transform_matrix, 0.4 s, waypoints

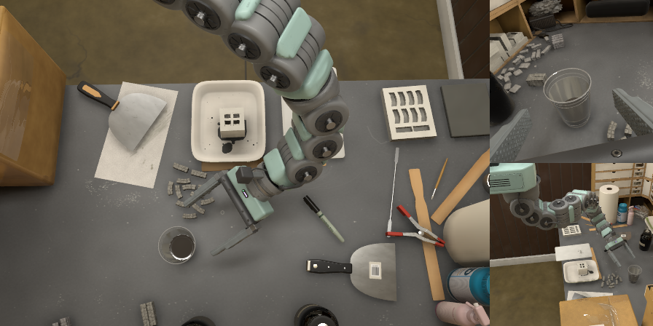R 639 85 115, 43 -75 -50, -87 -50 0, 106. Camera 746 178 981, -27 -1 -96, 1 100 -1
matrix: 0.253 -0.866 0.431 0.639 -0.432 -0.500 -0.751 0.085 0.866 0.004 -0.501 0.115; gripper: 0.106

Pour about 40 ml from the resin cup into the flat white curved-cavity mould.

matrix: 0.247 -0.865 0.437 0.669 -0.436 -0.502 -0.747 0.034 0.865 -0.006 -0.501 0.063; gripper: 0.100
